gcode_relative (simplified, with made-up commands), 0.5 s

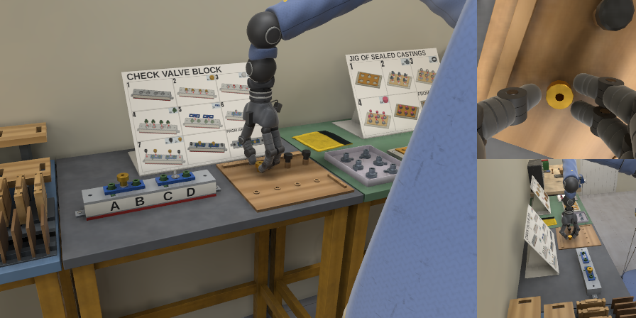R 686 -252 39, 1 -1 -100, -100 4 -1, 30, tips 0 -27 176, 15 26 178, -15 26 178. Camera -52 579 520, 65 -65 -39, -71 -70 0

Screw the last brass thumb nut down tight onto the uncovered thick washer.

G91 G1 X0.0 Y0.1 Z0.0 A0.0 B0.0 C0.0 S14.3
M100 (thumb) 0.0 7.9 0.0
M100 (index) 0.0 -8.2 -0.4
M100 (middle) 0.0 -9.2 0.1
